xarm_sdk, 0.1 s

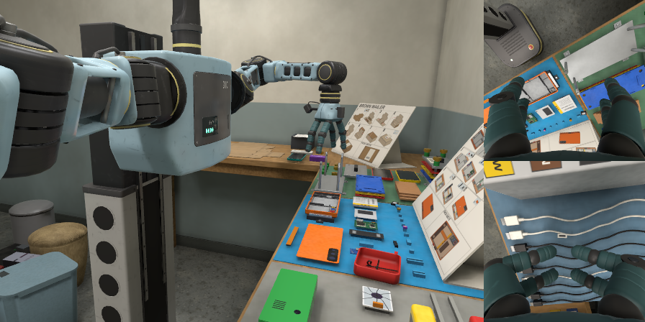R 387 -680 48, 1 9 -100, 99 -11 0, 17, tips 19 -17 108, 19 16 108, -19 16 108, -19 -16 108. L 331 368 154, 0 0 -100, 50 87 0, 112, tips 19 66 131, 19 -66 131, -19 -66 131, -19 66 131. Base. Camera 402 -662 321, -31 93 -21, 95 32 1
right.set_servo_cartesian([386.8, -680.3, 48.2, 180.0, -5.2, 83.4])
right.set_gripper_position(126)
right.move_thumb(18.6, -16.7, 108.2)
right.move_index(18.6, 16.0, 108.4)
right.move_middle(-18.6, 16.0, 108.4)
right.move_ring(-18.6, -16.1, 108.3)
left.set_servo_cartesian([331.2, 368.2, 154.5, -179.9, 0.0, 150.1])
left.set_gripper_position(850)
left.move_thumb(18.6, 66.1, 131.1)
left.move_index(18.6, -66.0, 131.1)
left.move_middle(-18.6, -66.0, 131.1)
left.move_ring(-18.6, 66.1, 131.1)
base.move(0.0, 0.0, 0.0)

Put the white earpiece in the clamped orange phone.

right.set_servo_cartesian([386.8, -659.4, 34.4, 179.9, -8.0, 82.5])
right.set_gripper_position(124)
right.move_thumb(18.6, -16.6, 108.9)
right.move_index(18.6, 16.0, 109.4)
right.move_middle(-18.6, 16.0, 109.4)
right.move_ring(-18.6, -16.1, 109.3)
left.set_servo_cartesian([331.0, 368.4, 154.4, -179.8, 0.0, 150.1])
left.move_index(18.6, -66.1, 131.1)
left.move_middle(-18.6, -66.1, 131.0)
left.move_ring(-18.6, 66.1, 131.0)
base.move(0.0, 0.1, 0.0)
